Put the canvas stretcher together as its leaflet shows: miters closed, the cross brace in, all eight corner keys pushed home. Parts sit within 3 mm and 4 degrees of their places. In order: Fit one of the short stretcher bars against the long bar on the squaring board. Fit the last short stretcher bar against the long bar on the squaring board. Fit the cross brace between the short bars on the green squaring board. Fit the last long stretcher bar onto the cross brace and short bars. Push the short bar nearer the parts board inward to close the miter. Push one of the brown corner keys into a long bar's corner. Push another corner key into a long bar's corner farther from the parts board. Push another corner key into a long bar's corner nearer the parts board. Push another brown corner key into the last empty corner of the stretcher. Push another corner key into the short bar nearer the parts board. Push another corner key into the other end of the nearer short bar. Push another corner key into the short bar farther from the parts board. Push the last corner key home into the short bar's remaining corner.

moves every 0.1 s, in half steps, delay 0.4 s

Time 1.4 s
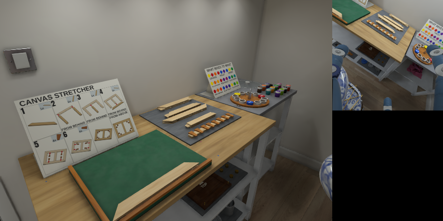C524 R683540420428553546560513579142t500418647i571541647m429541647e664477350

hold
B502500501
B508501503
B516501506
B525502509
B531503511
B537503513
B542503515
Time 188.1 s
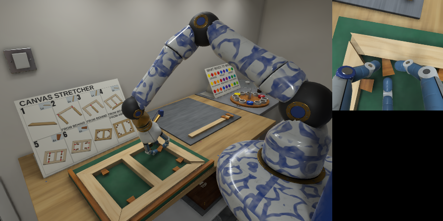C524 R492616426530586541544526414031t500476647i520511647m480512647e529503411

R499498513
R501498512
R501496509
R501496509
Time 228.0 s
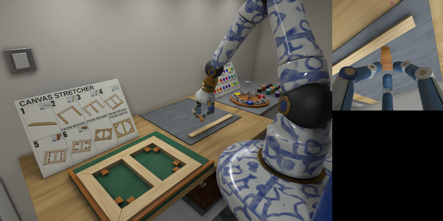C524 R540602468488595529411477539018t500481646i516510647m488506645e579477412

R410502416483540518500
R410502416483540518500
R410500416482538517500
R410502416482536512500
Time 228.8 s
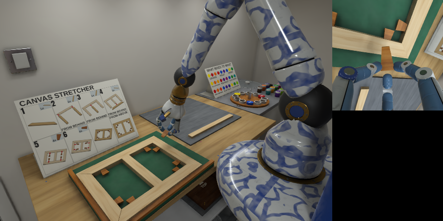C524 R500602432478595520457472586019t500480647i517511647m488506645e551473395

R417514423483528492500e441532477
R416516424482528488500
R417518426483528485500
R421520428484526484500
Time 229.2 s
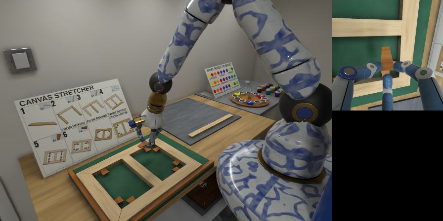C524 R480603414480597513482483597020t500480647i517511648m488506645e539476388

R427522433487522484500
R451524456491514489500
R477526479495508496500
R493516493
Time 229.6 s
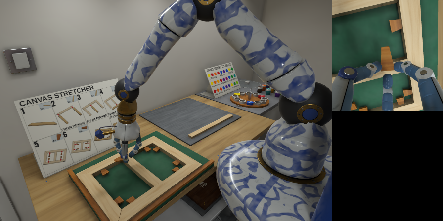C524 R462607397493600505503496600020t500480647i517511648m488506645e525485383

hold
hold
hold
R499500503
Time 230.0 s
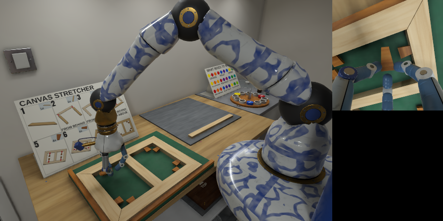C524 R454613389500600500513500599020t500480647i517511648m488506645e515496380

R500502500500502500500
R501512494501514494500
R501522487503526491500
R499526488504520492500
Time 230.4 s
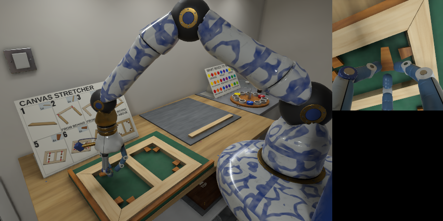C524 R453613389500600500512500599020t500480647i517511648m488506645e515496380

R499522496
R498514501
R497508499
R495502496
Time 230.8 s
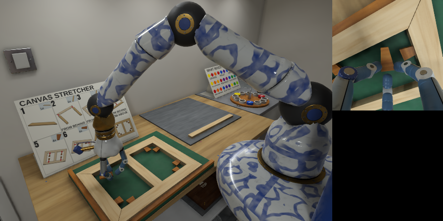C524 R454616387504600501524498597020t500480647i517511648m488506645e512498377

R493500497
R493500497
R493500497
R493500497
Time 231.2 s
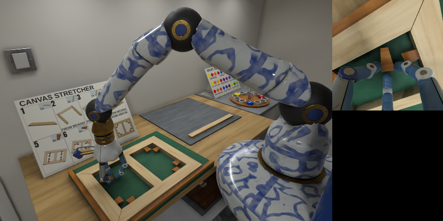C524 R453619387505600502525497597020t500480647i517511647m488506645e510501376

R493500497
hold
hold
hold
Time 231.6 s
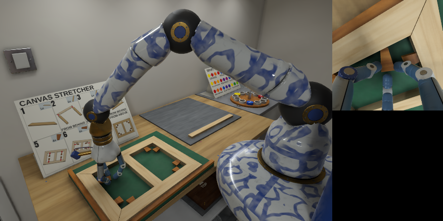C524 R451619386505600502525497597020t500480647i517511648m488506645e510502376

R496500498498506504500
R493500497499510506500
R493500497498508504500
R493500497
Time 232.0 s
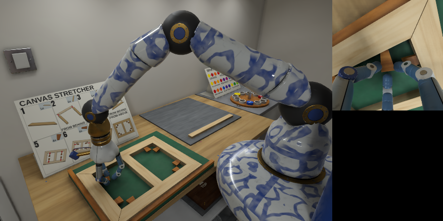C524 R451619386505600502525497597020t500480647i517511648m488506645e509503375

R494500499500500500500
Rt500503499i498495498
Rt500501500i499498499
R501496502t500499500i501500500
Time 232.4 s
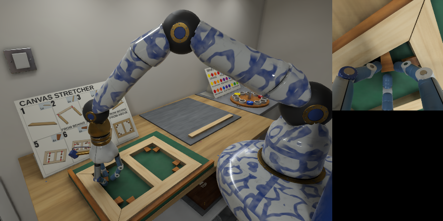C524 R449619385502600501530499595020t500480647i517511647m488506645e509503375

R503490501t500499500i501501500m499501500
R502486499499498503500t500498499i502501500m498501500
R503484501496490515500t500498499i502501500m497502500
R503484505489482527500t500497500i503502500m496502500
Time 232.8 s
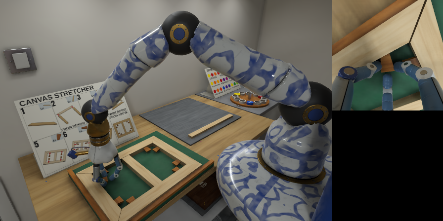C524 R449619385502600501530498595020t500479647i517511647m488506645e509503375

R504486507486478533500t500499500i502501499m494503501
R501488504484478534500i501500499m495503501
R498492504484478534500t500501500m496503501
R496496505484476534500i500499500
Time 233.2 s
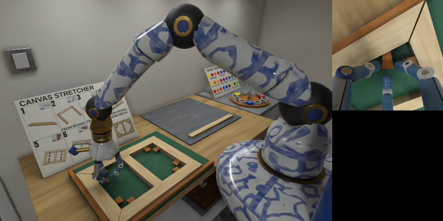C524 R449617385495600498525503597025t500477646i519512647m486508645e511499377

R496500505486476536500m498501501
R496502505486480533500
R498500504490488521500
hold
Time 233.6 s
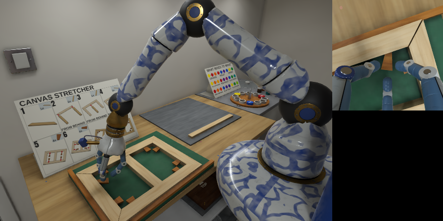C524 R448615385472595484506518598030t500476646i520513646m481511646e520495391

hold
hold
hold
R502506496498498501500
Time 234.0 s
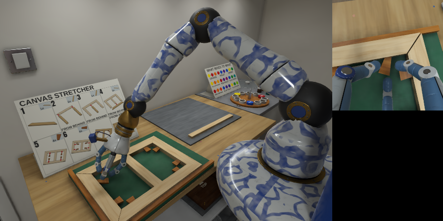C524 R447615385457586473490525596031t500477646i520512647m480512646e529500409

R506512491
R503512493
R498508497
R491500501
